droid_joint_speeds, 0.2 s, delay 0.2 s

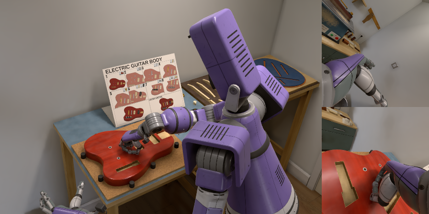R joints 53 26 -56 103 16 -77 51, 496 -50 53, 0 1 -100, 99 12 0, 5, tips 17 32 106, 18 61 108, 6 44 65, -10 41 58. L joints 6 26 48 115 83 -51 55, 430 432 309, 72 -70 0, -69 -71 12, 96, tips 15 12 123, 21 -106 124, 4 -106 125, -13 -107 122. Torso joints 490. Base. Camera -164 978 1181, 37 -73 -58, -88 -48 5

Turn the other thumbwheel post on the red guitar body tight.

[0.10, -0.63, 0.06, -0.59, -0.56, -1.03, 1.30, 1.00, 0.000, 0.000, 0.000, 0.000, 0.000, 0.000, 0.000, 0.000, 0.000, 0.000, 0.005, -0.001, 0.01, 0.01, 0.00, 0.00, -0.01, 0.00, 0.01, 0.00, 0.000, 0.000, 0.000, 0.000, 0.000, 0.000, 0.000, 0.000, 0.000, 0.000, 0.000, 0.000, -0.002, 0.000, 0.000, 0.00]
